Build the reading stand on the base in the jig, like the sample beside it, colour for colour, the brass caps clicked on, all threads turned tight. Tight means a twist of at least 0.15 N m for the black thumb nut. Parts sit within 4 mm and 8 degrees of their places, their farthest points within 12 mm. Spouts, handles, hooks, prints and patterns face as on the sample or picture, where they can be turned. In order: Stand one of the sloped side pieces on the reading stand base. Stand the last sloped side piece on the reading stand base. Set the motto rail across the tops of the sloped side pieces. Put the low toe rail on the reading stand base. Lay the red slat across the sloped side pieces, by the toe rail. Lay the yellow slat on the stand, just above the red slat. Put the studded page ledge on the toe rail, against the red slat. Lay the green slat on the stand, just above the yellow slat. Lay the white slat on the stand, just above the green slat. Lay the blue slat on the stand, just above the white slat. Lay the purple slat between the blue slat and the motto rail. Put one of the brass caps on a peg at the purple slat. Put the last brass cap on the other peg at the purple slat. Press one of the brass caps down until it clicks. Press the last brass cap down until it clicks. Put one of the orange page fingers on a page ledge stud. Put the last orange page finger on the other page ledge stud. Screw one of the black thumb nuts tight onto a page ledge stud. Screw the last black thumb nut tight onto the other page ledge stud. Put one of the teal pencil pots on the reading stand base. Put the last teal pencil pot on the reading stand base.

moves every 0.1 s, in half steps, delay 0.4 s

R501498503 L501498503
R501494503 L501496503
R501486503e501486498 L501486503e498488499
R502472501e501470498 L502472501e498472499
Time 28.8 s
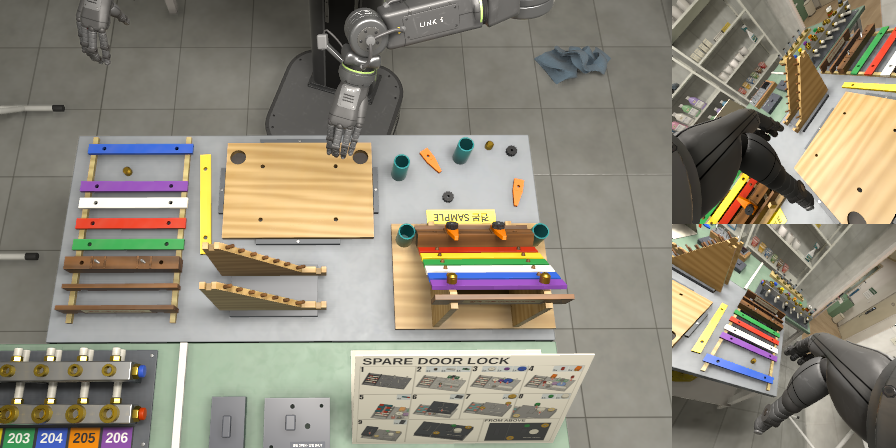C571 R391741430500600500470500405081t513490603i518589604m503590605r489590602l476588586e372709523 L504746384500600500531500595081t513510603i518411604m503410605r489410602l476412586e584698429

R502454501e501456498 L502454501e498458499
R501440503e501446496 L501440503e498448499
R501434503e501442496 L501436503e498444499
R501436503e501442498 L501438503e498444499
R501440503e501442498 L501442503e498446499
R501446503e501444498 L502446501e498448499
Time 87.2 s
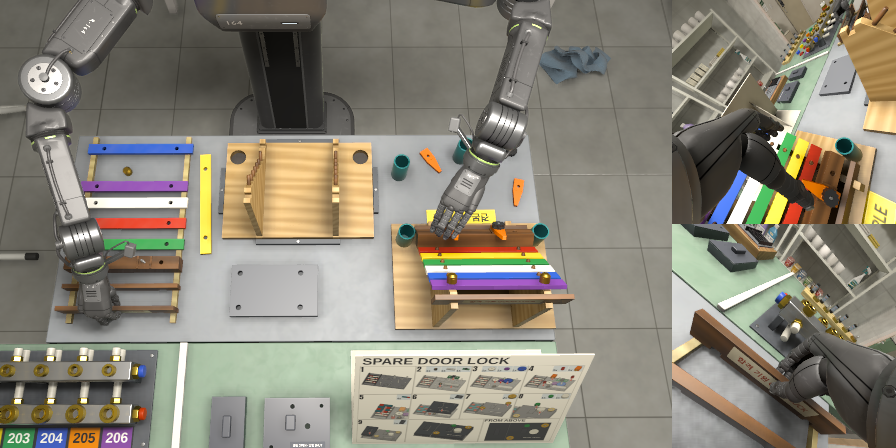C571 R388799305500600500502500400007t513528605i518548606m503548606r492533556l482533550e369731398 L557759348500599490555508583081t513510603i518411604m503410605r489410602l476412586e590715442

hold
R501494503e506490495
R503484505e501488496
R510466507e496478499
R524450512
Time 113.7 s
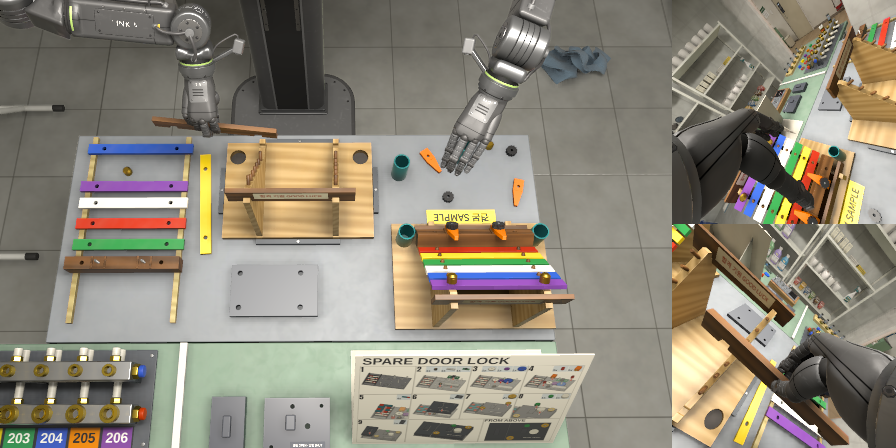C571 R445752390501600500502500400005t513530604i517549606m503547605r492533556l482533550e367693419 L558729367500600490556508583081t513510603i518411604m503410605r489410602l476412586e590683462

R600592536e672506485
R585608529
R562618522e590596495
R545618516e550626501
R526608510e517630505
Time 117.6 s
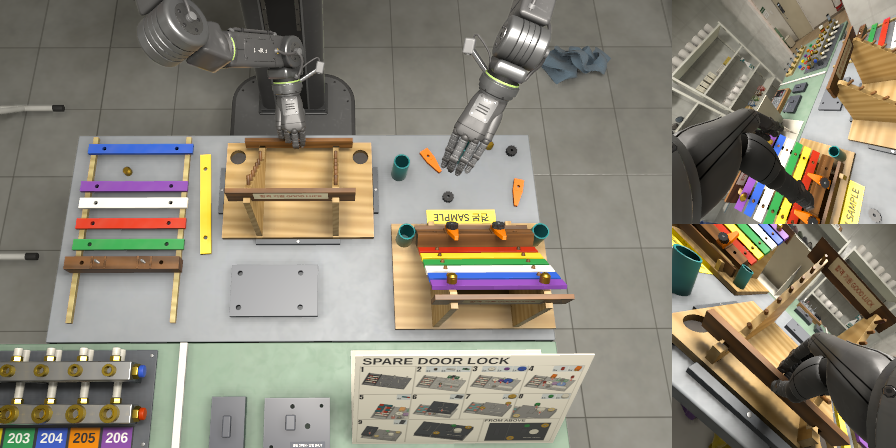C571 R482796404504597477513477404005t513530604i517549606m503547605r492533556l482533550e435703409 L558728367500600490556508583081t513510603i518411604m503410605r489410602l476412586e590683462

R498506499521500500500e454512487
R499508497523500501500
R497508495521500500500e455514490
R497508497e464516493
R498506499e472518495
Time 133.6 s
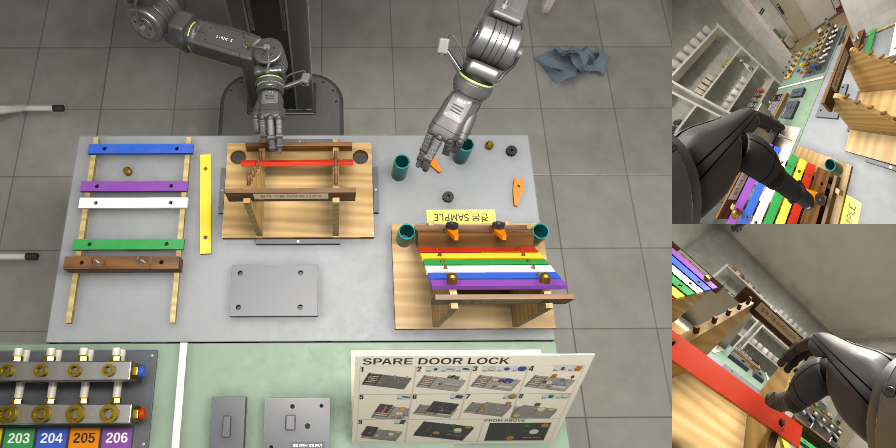C571 R466777391504563422501422437037t513515605i520564606m506563605r492533556l482533550e394767468 L542728367501600490556508583081t513511603i520411604m505410605r492467556l482467550e576683461

hold
hold
hold
hold
hold
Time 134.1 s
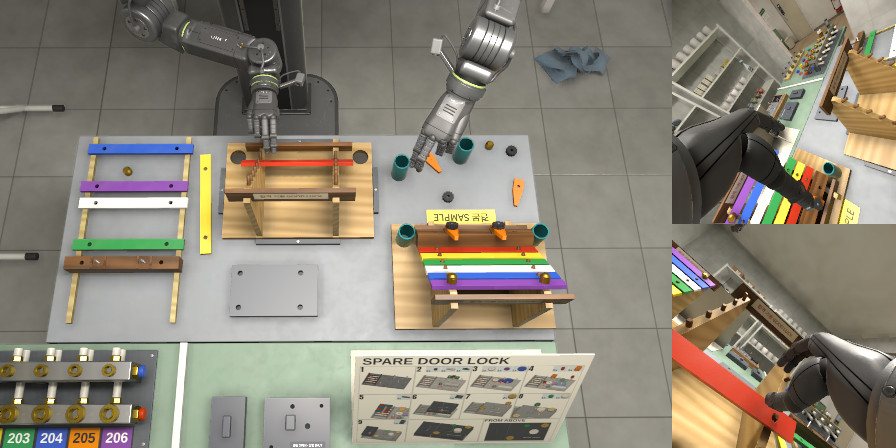C571 R468777391503563422502422437037t513515605i520564606m506563605r492533556l482533550e393767468 L545729367499600490555509583081t513511603i520411604m505410605r492467556l482467550e575683461

hold
R499498502
hold
hold
hold
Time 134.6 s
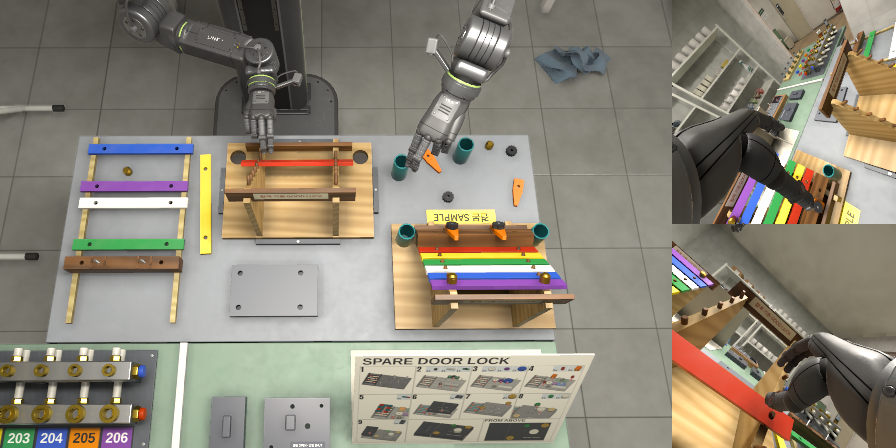C571 R466777391503563422502422437037t513515605i520564606m506563605r492533556l482533550e393767468 L543729367500600490556508583081t513511603i520411604m505410605r492467556l482467550e575683461

hold
B493500500
B479500500
B466500499
B463500499
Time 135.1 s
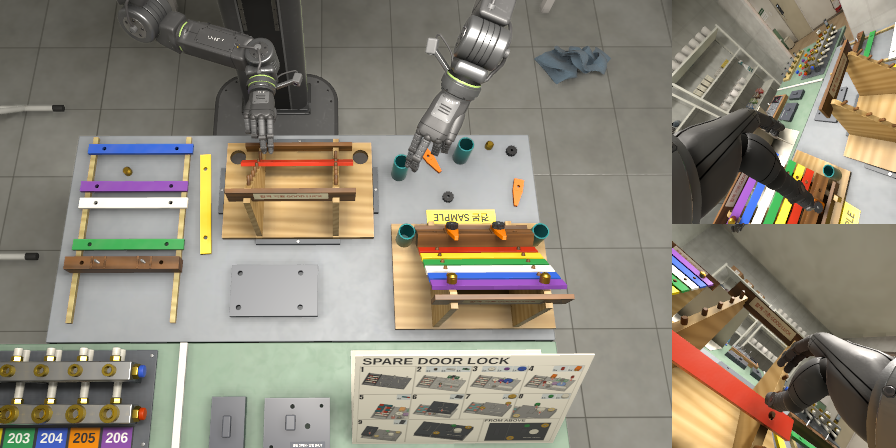C571 R466777391503563422502422437037t513515605i520564606m506563605r492533556l482533550e393767468 L543728367500600490556508583081t513511603i520411604m505410605r492467556l482467550e575683461

B471500500
hold
hold
hold
hold
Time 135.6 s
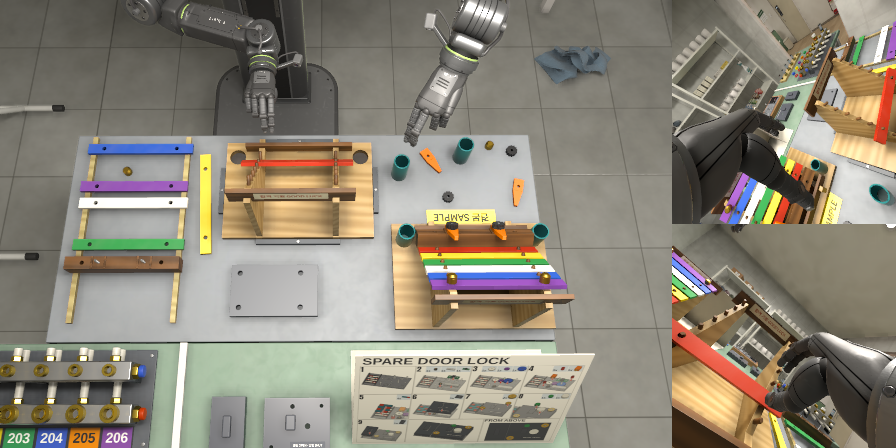C571 R466777406503563422502422437037t513515605i520564606m506563605r492533556l482533550e393767481 L542728382500599489556509583081t513511603i520411604m505410605r492467556l482467550e575684474

hold
hold
hold
hold
hold
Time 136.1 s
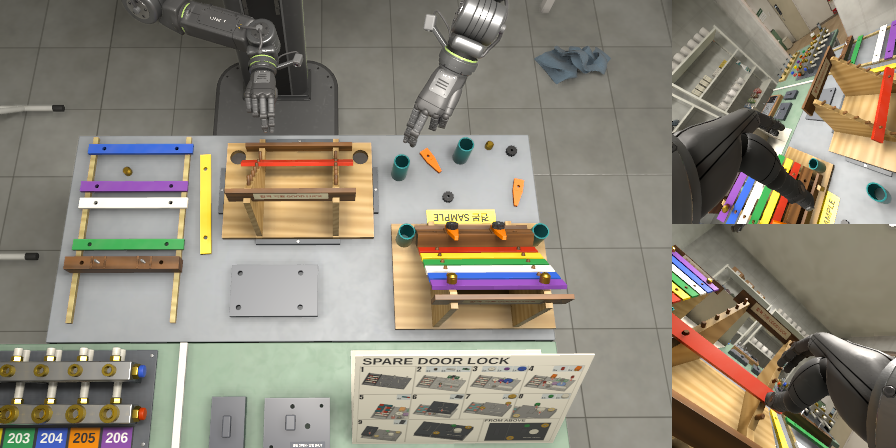C571 R466778405503563423502423437037t513515605i520564606m506563605r492533556l482533550e393767483 L542729380500600491556508583081t513511603i520411604m505410605r492467556l482467550e575683476

hold
hold
hold
hold
hold
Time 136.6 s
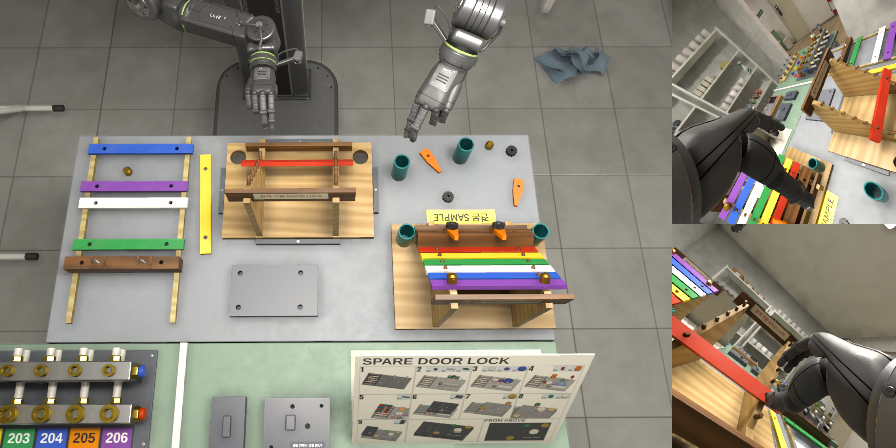C571 R466777405503563422502422437037t513515605i520564606m506563605r492533556l482533550e393767483 L542729381500600490556508583081t513511603i520411604m505410605r492467556l482467550e575683476

L497510501
L498522506500498500500
L499546510500490500500
L498570512499482502500
L498598514499474502500
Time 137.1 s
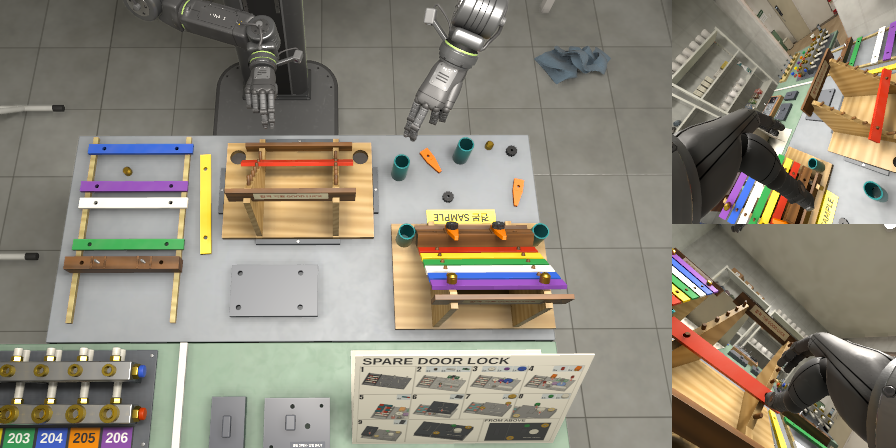C571 R466777406503563422502422437037t513515605i520564606m506563605r492533556l482533550e393767483 L542729382500600490556508583081t513511603i520411604m505410605r492467556l482467550e575683476

L499616516499468504500
L498626518499464504500
Re503500499 L498628518499464504500e500534494
L498622520499466504500
L496612518499468504500
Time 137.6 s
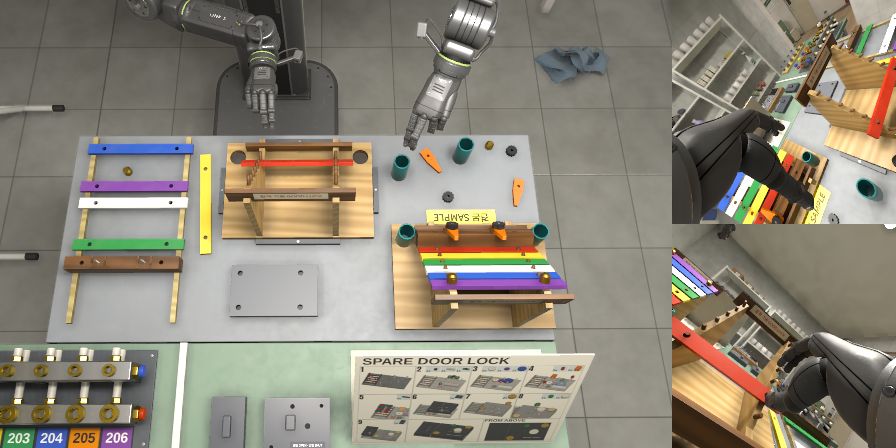C571 R466777406503563422502422437037t513515605i520564606m506563605r492533556l482533550e393767483 L543743383500600490545509589081t513511603i520411604m505410605r492467556l482467550e576687477

L495592515499474502500
L496574513499482502500
L497550510
L498532506
L499516504
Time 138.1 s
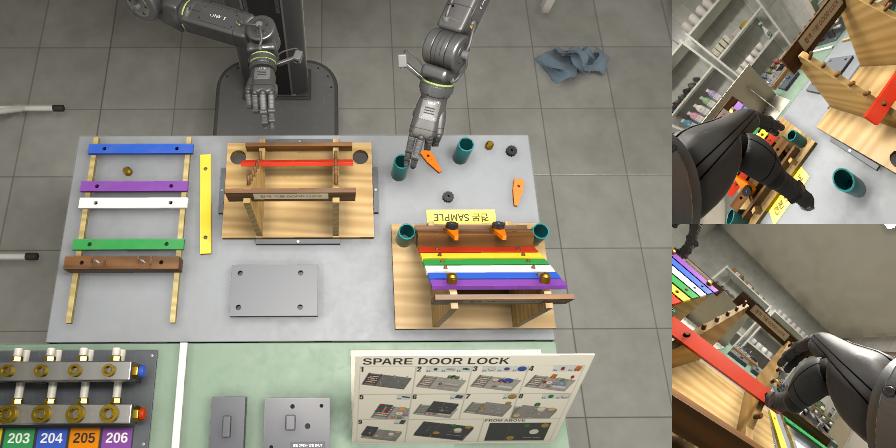C571 R466777406503563422502422437037t513515605i520564606m506563605r492533556l482533550e393767483 L543767386500600490523509597081t513511603i520411604m506410605r492467556l482467550e575693475

L499506502500498500500
hold
hold
hold
R487498502
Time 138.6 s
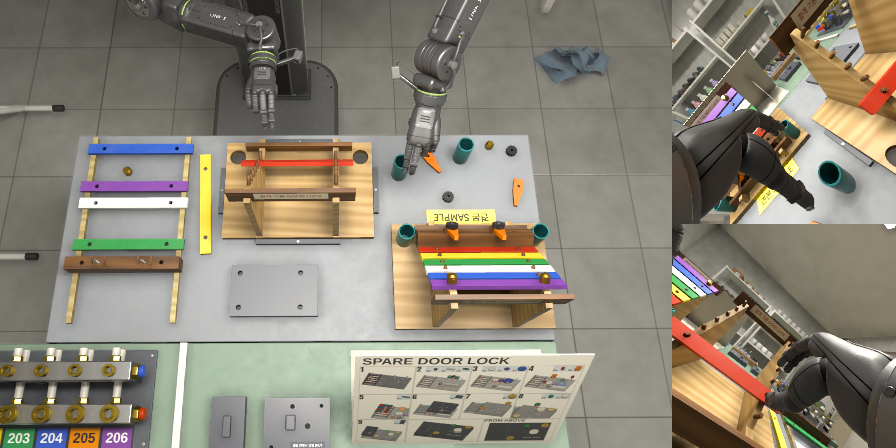C571 R466777406503563422502422437037t513515605i520564606m506563605r492533556l482533550e393767483 L543774387500600490519510598081t513511603i520411604m506410605r492467556l482467550e575695473

R473498500502500501500 L497498503
R446496500506498502500
R418496495512498502500
R391492493522498505500
R373492491530496505500e387476504
R363490490536494507500e377464499
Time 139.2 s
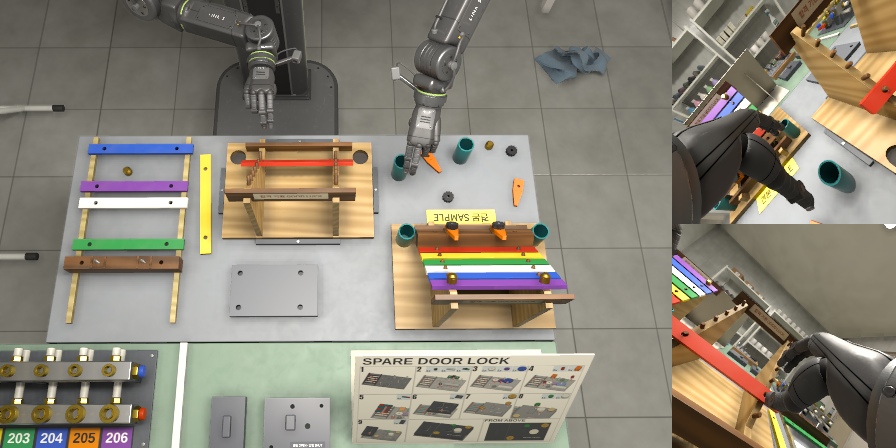C571 R465777406503563423502422437037t513515605i520564606m506563605r492533556l482533550e392767483 L543774387500600490519510598081t513511603i520411604m506410605r492467556l482467550e574695473

R358490491537494508500e371452491
R356488490537494508500e370440488
R358488491537492508500e368426486
R358488491538492506500e369412484
R358488491540492506500e373396483
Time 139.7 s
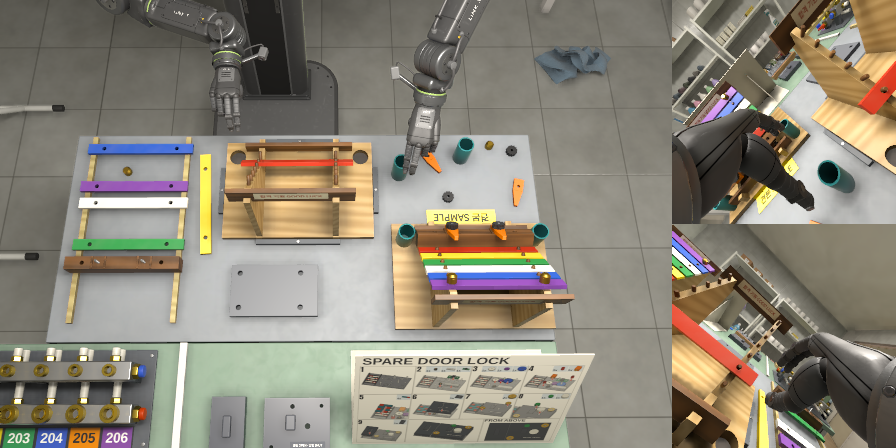C571 R445777404503574433505433426036t513515605i520564606m506563605r492533556l482533550e373764485 L543774387500600490519510598081t513511603i520411604m506410605r492467556l482467550e575695473

R358490491540492506500e379382485
R356492490540492506500
R357490488541492504500
R359490489539494504500
R366490491535494503500
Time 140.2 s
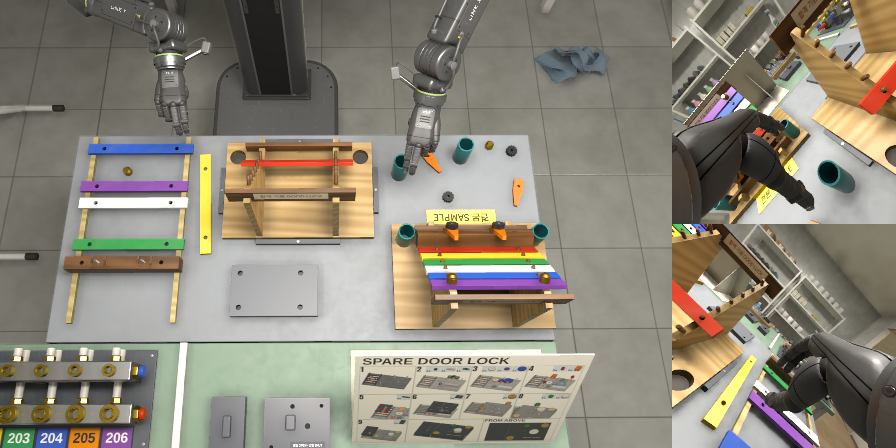C571 R417776403502589454513454412036t513515605i520564606m506563605r492533556l482533550e347750483 L543774387500600490519510598081t513511603i520411604m506410605r492467556l482467550e575695474

R377490492531494501500
R395492494523496501500
R416492494515498500500
R440494496508500501500
R463496499
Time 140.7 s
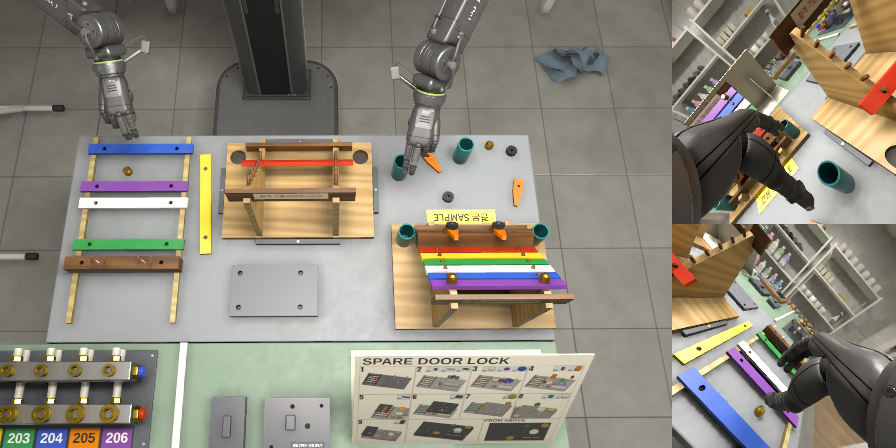C571 R390775401500598479519479404036t513515605i520564606m506563605r492533556l482533550e328725482 L543774387500600490519510598081t513511603i520411604m506410605r492467556l482467550e575695473

R480498502
hold
hold
hold
hold
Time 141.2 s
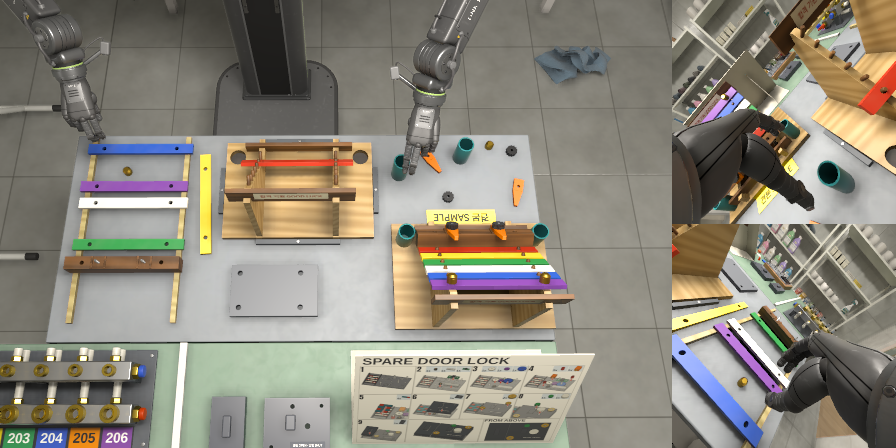C571 R374774400500599490521490403036t513515605i520564606m506563605r492533556l482533550e323711483 L543774387500600490519510598081t513511603i520411604m506410605r492467556l482467550e575695474

B504500500
B514501500
B527501501
B534501501
B531501501
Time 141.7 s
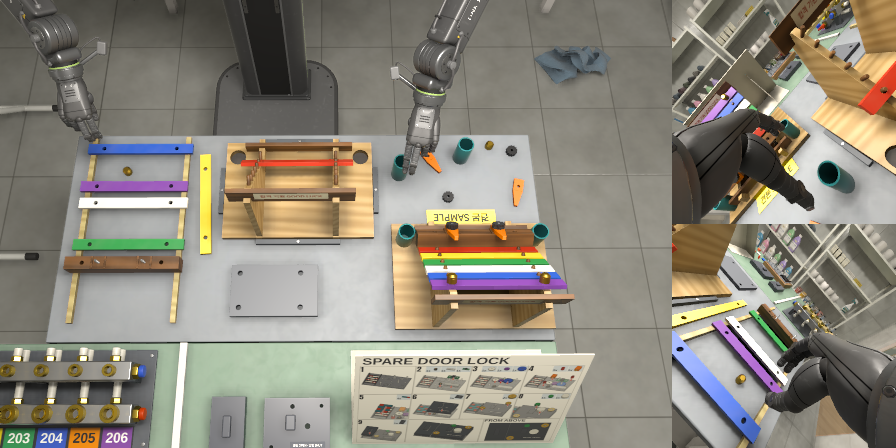C571 R373774400500599490521490403036t513515605i520564606m506563605r492533556l482533550e323711484 L543774387500600490519510598081t513511603i520411604m506410605r492467556l482467550e575695474

R499502496 B520501501
hold
hold
hold
hold
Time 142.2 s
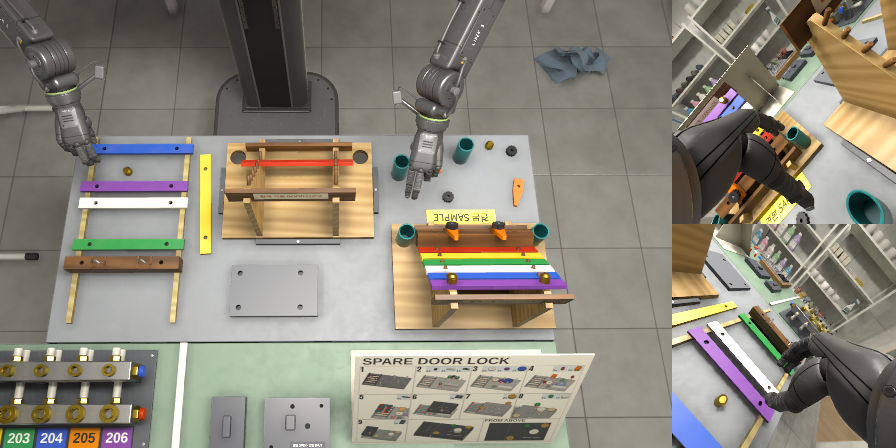C571 R374775384500600491521491403036t513515605i520564606m506563605r492533556l482533550e323711471 L544775372500600491518509598081t513511603i520411604m506410605r492467556l482467550e575695461

hold
hold
hold
hold
hold
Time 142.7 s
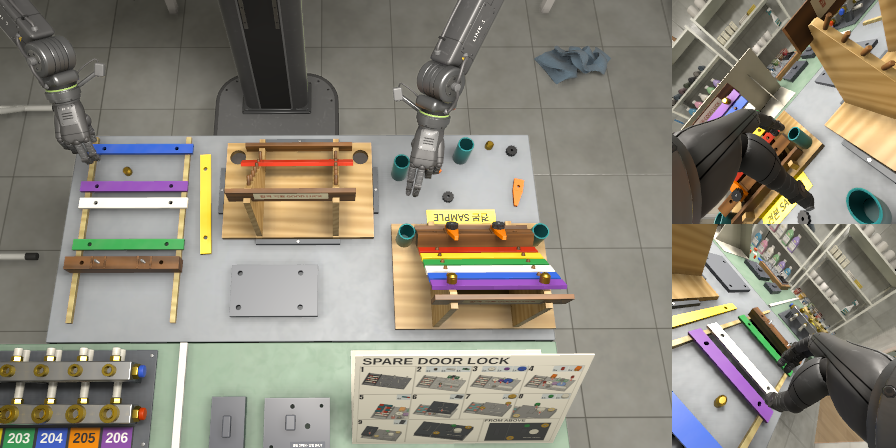C571 R374773386500599490521490403036t513515605i520564606m506563605r492533556l482533550e323710469 L544773374500599490518510598081t513511603i520411604m506410605r492467556l482467550e576695460

hold
hold
hold
hold
hold
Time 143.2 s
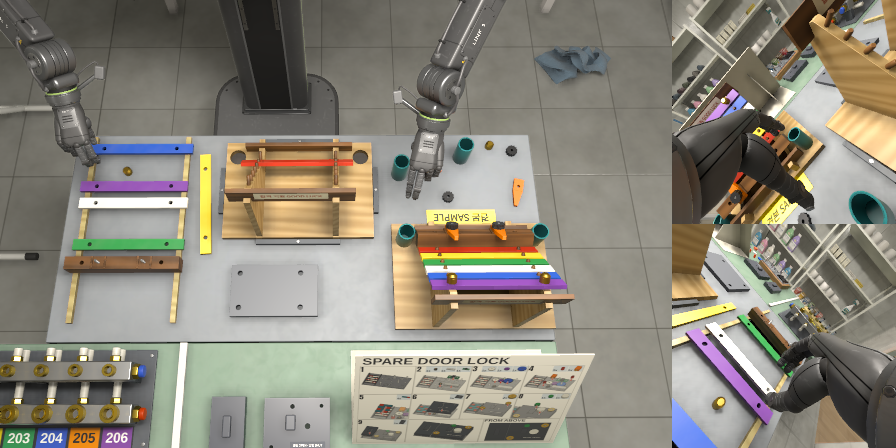C571 R374774385500599490521490403036t513515605i520564606m506563605r492533556l482533550e323711469 L544774373500599490518510598081t513511603i520411604m506410605r492467556l482467550e575695460

R510502501500498500500t500501500i500498500m500499500
R524508497500494500500
R538514493502484501500
R549518490501472503500
R556520490501462503500
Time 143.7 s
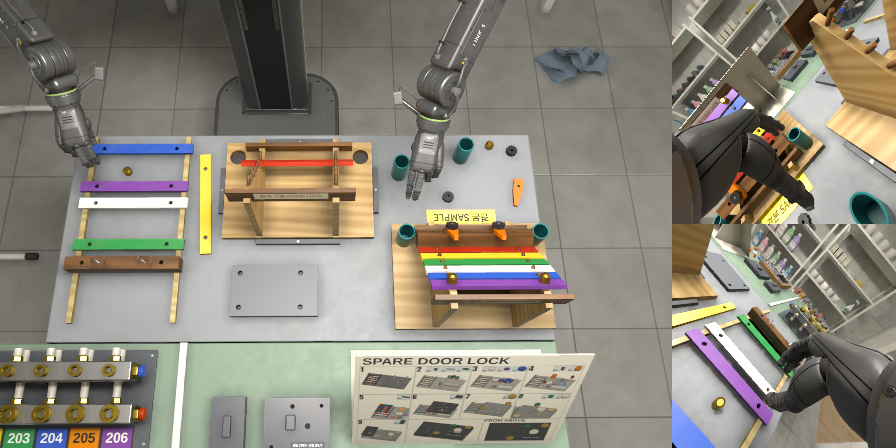C571 R374774385500599490521490403036t513515605i520564606m506563605r492533556l482533550e323711469 L544774373500600490518510598081t513511603i520411604m506410605r492467556l482467550e575695459

R560522490503454503500
R560522490503450503500
R561522488503448503500
R562522488502448501500
R562522488502448501500
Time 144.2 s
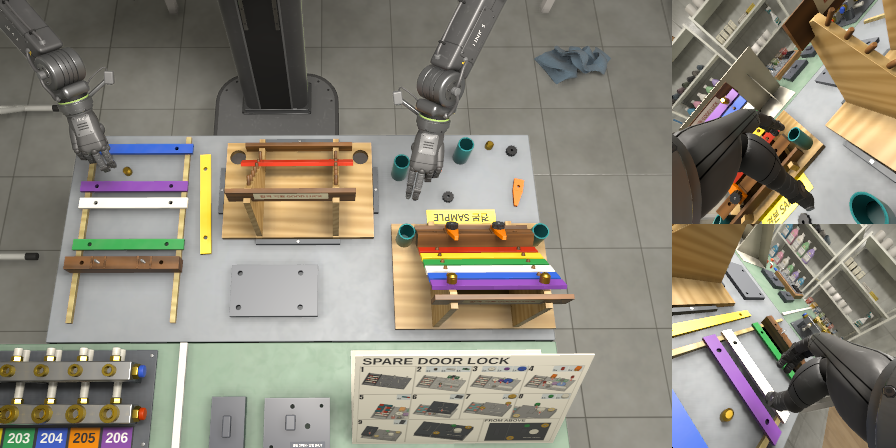C571 R382777383500600491536492407034t513516605i519562606m506562605r492533556l482533550e326716466 L544774373500600490518510598081t513511603i520411604m506410605r492467556l482467550e575695459

R562522490502448501500
R560522490502446501500
R560524490502446501500
R560524490502446501500
R560524490502446501500
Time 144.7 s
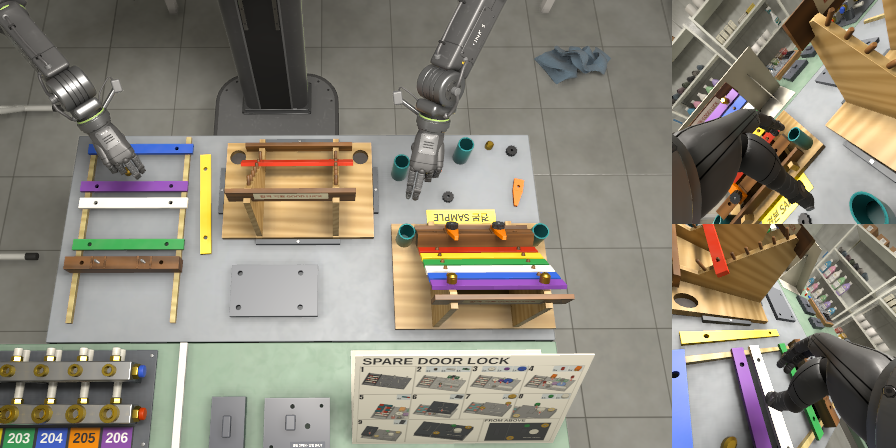C571 R394782381501600494565494425034t513516605i519562606m506562605r492533556l482533550e331722458 L544774373500600490518510598081t513511603i520411604m506410605r492467556l482467550e575695459

R561522488502448501500
R560524490502448501500
R560524490502448501500
R558526489502446501500
R558526489503448499500
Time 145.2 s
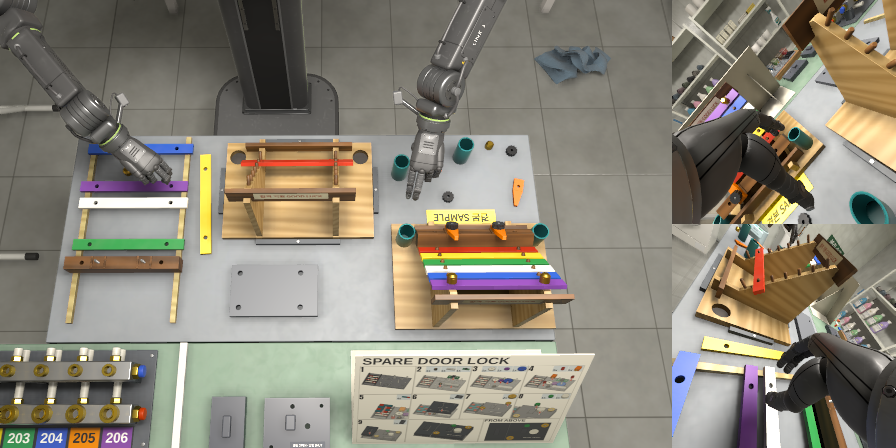C571 R406787378502600496588496452034t513516605i519562606m506562605r492533556l482533550e338728448 L544774373500600490518510598081t513511603i520411604m506410605r492467556l482467550e575695460

R556528490503450499500
R554528490501454498500
R549534492500462500500
R544536495500472500500
R528532496500482500500
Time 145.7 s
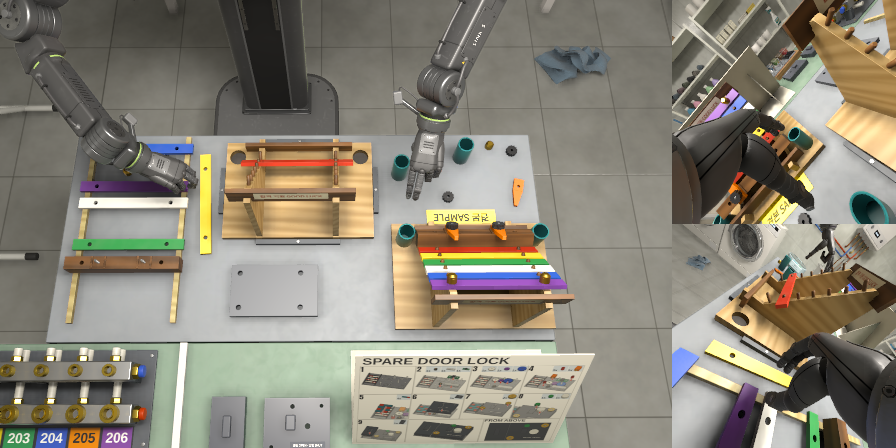C571 R418793376503600499599497489034t513516605i519562606m506562605r492533556l482533550e352734435 L544774373500600490518510598081t513511603i520411604m506410605r492467556l482467550e575695460

R515524500
R504514501
hold
R499502502
hold
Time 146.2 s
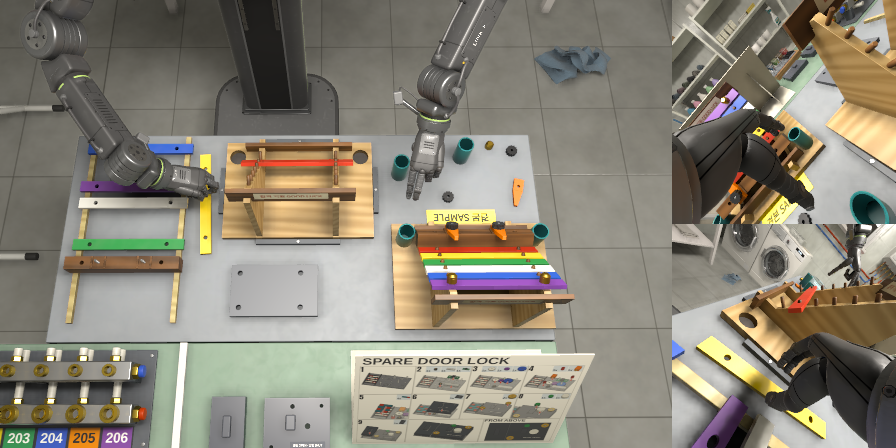C571 R426799374503600501600497508034t513516605i519562606m506562605r492533556l482533550e363737430 L544774373500600490518510598081t513511603i520411604m506410605r492467556l482467550e576695460

hold
R499504502
R499510502
R499522502
R499530502
R499534502
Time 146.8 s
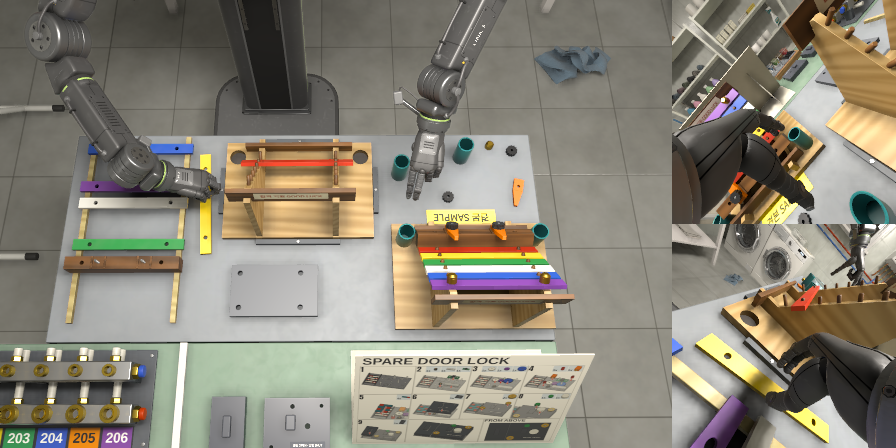C571 R426800374503600500600497509034t513516605i519562606m506562605r492533556l482533550e364738429 L544774373500600490518510598081t513511603i520411604m506410605r492467556l482467550e576695460

R499534502498500499500
R499528502
R499520502
R499512502
hold
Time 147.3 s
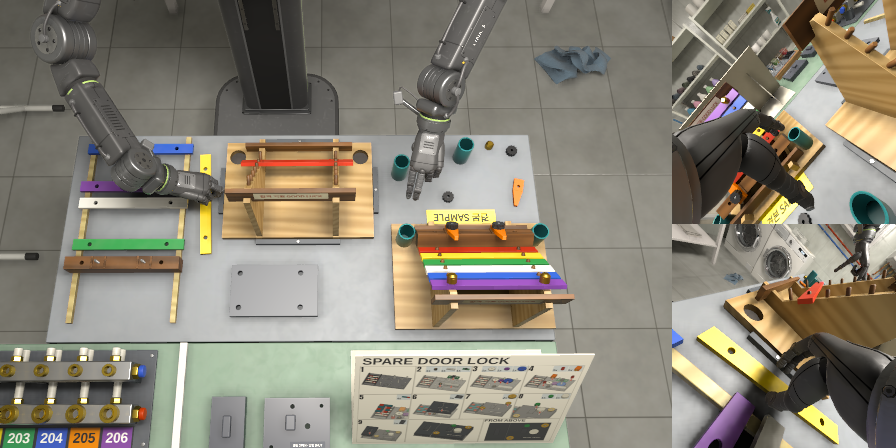C571 R427805374503600501600497509034t513516605i519562606m506562605r492533556l482533550e366739430 L544774373500600490518510598081t513511603i520411604m506410605r492467556l482467550e576695460

Rm500503501
hold
Rm500504501
hold
Rt500503500i500496500m500500501
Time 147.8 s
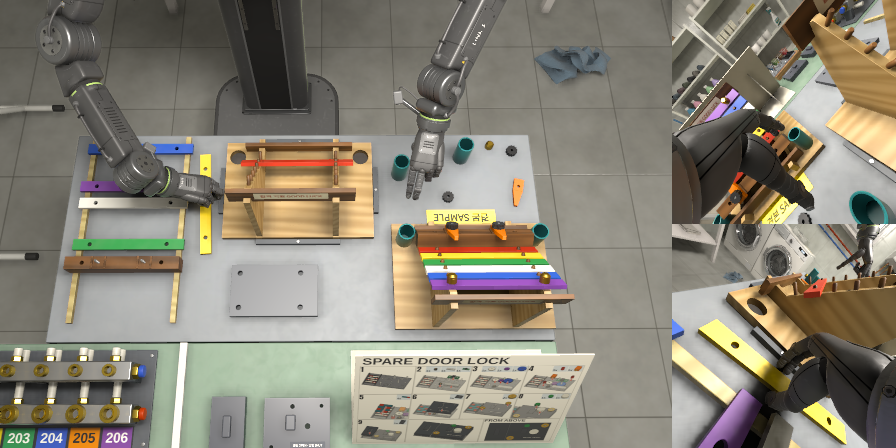C571 R427808374504600500600496508033t513516605i519562606m506560605r492533556l482533550e368741430 L544774373500600490518510598081t513511603i520411604m506410605r492467556l482467550e575695460

Rt500509500i500494500m500497501
Rt500506500i500494500m500496501
Rt500506500i500494500m500495500
Rt500503500i500495500m500495500
Rt500504499i500498499m500498499
Rt501511497i500496498m499497498r500500498l500500498
Rt501517495i499493498m499495498
Rt501518495i499491498m499494498r500500497l501500498
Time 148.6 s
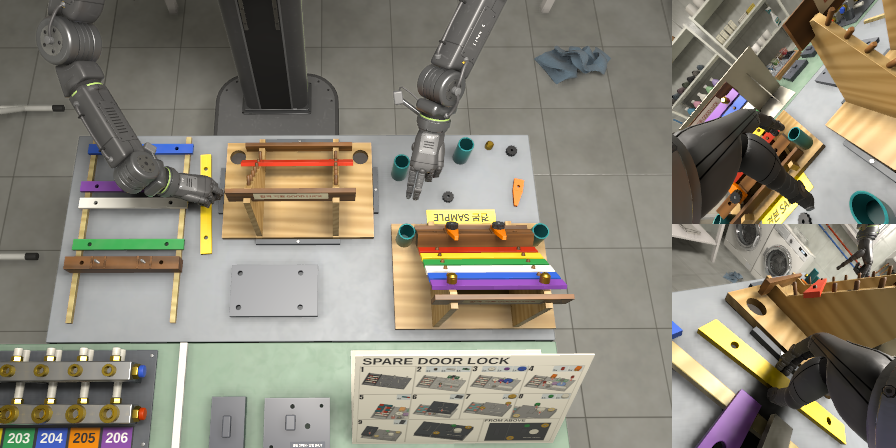C571 R427808374504600500600496509024t513521605i520556606m506557606r492533556l482533550e368741430 L544774373500600490518510598081t513511603i520411604m506410605r492467556l482467550e575695460

Rm500493498l501500498
Rt502517495r500500498
Ri499491497r500500498l500500498
hold
Rr500500498l500500498
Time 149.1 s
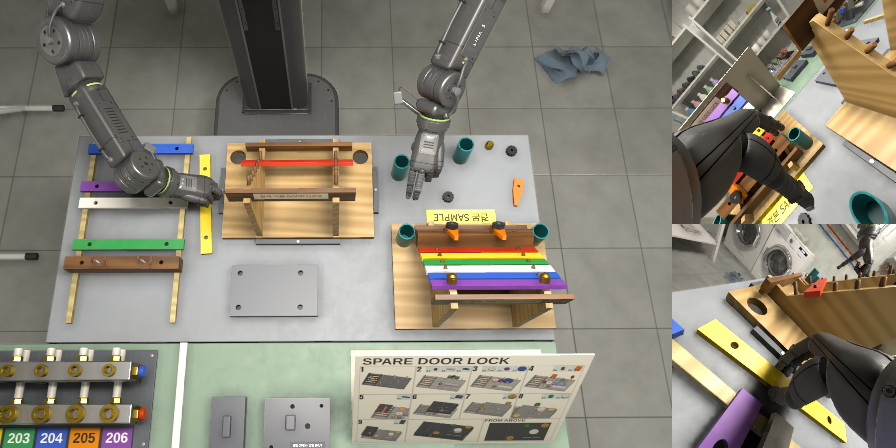C571 R427808374504600500600496508020t513523604i520555606m505556605r492533553l482533548e368741430 L544774373500600490518510598081t513511603i520411604m506410605r492467556l482467550e575695459

hold
Rr500500498l500501498
R499502502
R499500502
R499498502r500501499l500501499
R499496502
R499490504
R499478504
R500456506498506499500r499501499e470482501
R503434509494514500500
R510422516490526499500
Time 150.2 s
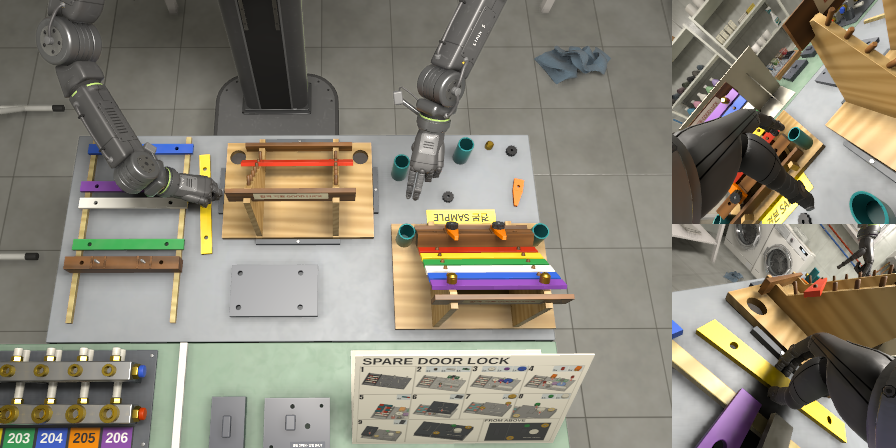C571 R427808374504600500600497508020t513522604i520555605m506555605r492534548l482535543e367741430 L544774373500600490518510598081t513511603i520411604m506410605r492467556l482467550e575695460

R516418522484534499500
R523422528482542496500
R528428532478546495500r500501500
R533434534479548493500
R539438535478548491500
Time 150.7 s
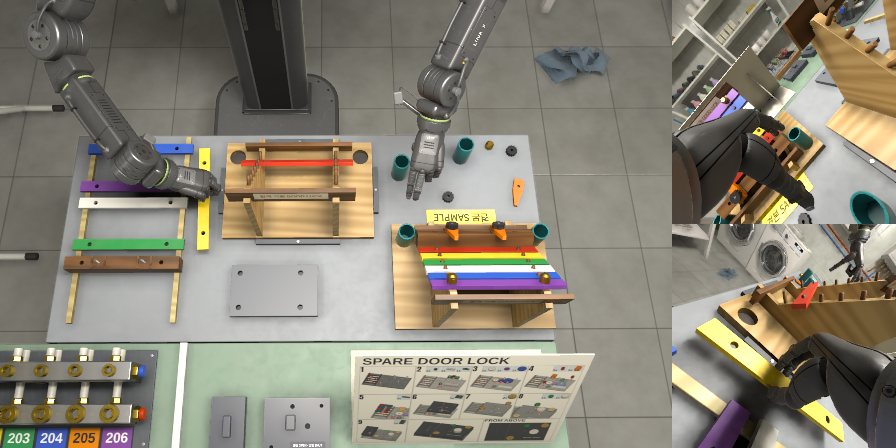C571 R428798375503600496600497500020t513522604i520555605m506555605r491535547l482535543e359737432 L544774373500600490518510598081t513511603i520411604m506410605r492467556l482467550e576695460

R544440535478548489500
R547446538479548487500
R549448537477548486500
R552452535478548485500
R554456534476548484500
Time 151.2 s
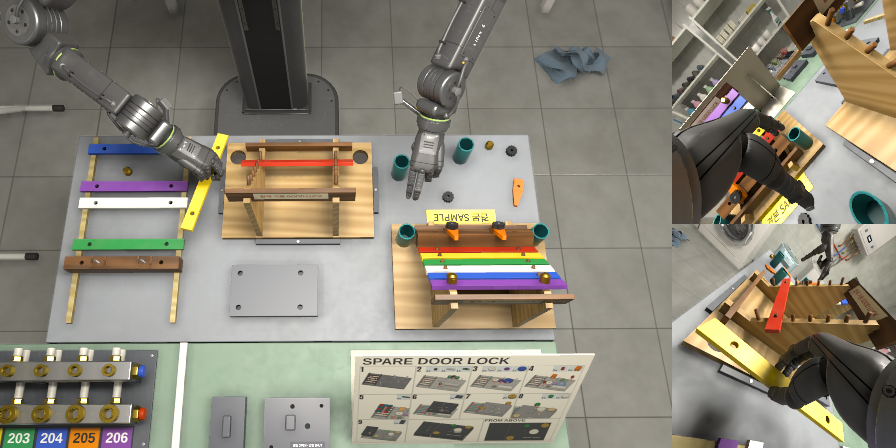C571 R434785380502598481595493471020t513522604i520555605m506555605r491536547l482535543e351737439 L544774373500600490518510598081t513511603i520411604m506410605r492467556l482467550e576695460

R557460533476548482500
R559464531476546482500
R562468530477546480500
R564474529475546480500
R567478527476546478500
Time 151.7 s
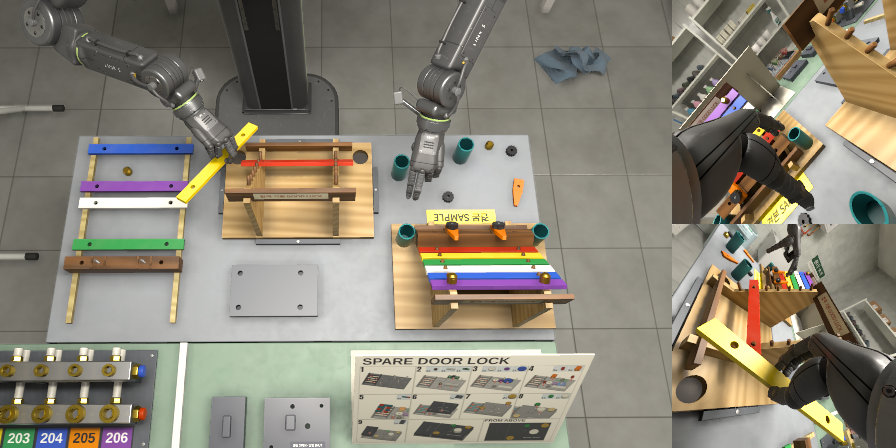C571 R443777386502595468582480447020t513522604i520555605m506555605r491536547l482535543e356746446 L544774373500600490518510598081t513511603i520411604m506410605r492467556l482467550e575695460

R570484524476544478500
R571490520476542476500
R573496515476542476500
R574502511477540474500
R573508506475540473500
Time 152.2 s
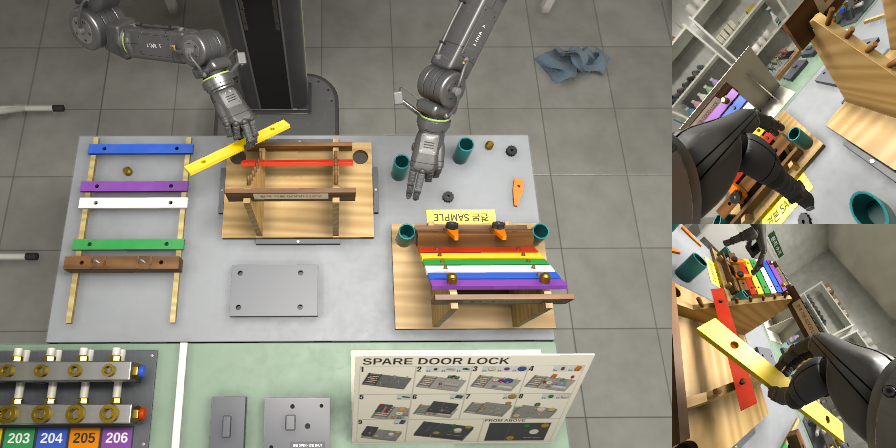C571 R455771391502588453559461429020t513522604i520555605m506555605r491536547l482535543e373761457 L544774373500600490518510598081t513511603i520411604m506410605r492467556l482467550e575695460

R573514502476538471500e602504530
R571520495477536472500e589494503
R568524490479532472500e578488479
R560528481482524478500e564484457
R550532476486516483500e549482446
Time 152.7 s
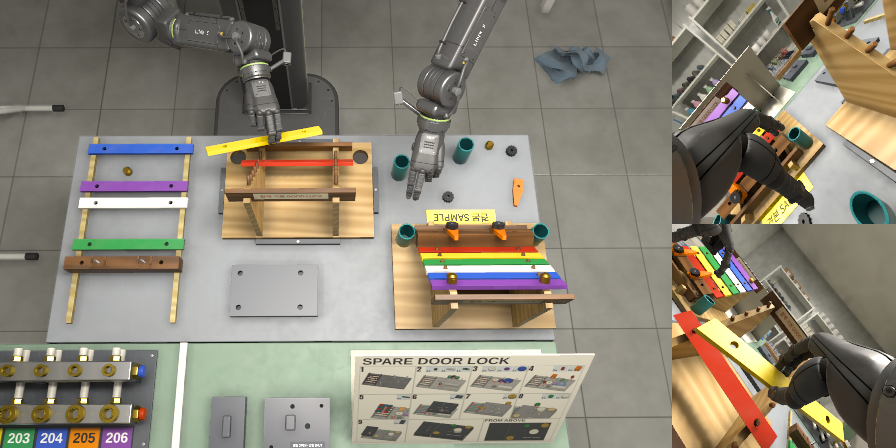C571 R470770393502580440529443423020t513522604i520555605m506555605r491536547l482535543e395768469 L544774373500600490518510598081t513511603i520411604m506410605r492467556l482467550e575695459

R531526476e530484451
R514518481e515486461
R504510489t503517495i498490497e506492475
hold
hold
